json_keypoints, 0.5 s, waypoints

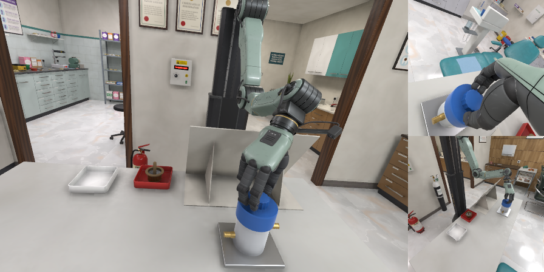R 694 -58 163, -1 -1 -100, 62 -78 0, 54, tips 19 20 149, 30 93 150, 9 93 150, -13 49 79. Base. Camera 1063 -243 445, -93 9 -35, 5 99 10
{"arm": {"points": [694.4, -57.1, 283.5, 670.6, -29.4, 163.3, 716.8, -87.3, 163.6], "thumb": [19.3, 19.5, 148.6], "index": [30.4, 92.6, 150.2], "middle": [8.6, 92.8, 150.2], "ring": [-13.3, 48.7, 78.8]}, "base": [0.0, 0.0, 0.000]}

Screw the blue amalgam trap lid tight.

{"arm": {"points": [693.6, -58.7, 283.8, 658.7, -50.4, 163.5, 730.1, -67.5, 164.0], "thumb": [19.2, 20.3, 148.6], "index": [30.4, 92.4, 150.2], "middle": [8.6, 92.7, 150.2], "ring": [-13.3, 48.6, 79.1]}}
